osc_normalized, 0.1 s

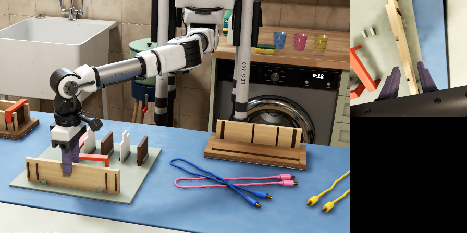R 839 -306 76, 0 0 -100, 99 -13 0, 34. Base. Camera 1984 64 721, -92 -8 -39, -10 99 2

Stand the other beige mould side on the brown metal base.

[0.001, 0.001, -0.019, 0.000, 0.000, 0.000, 1.00, 0.000, 0.000, 0.000]
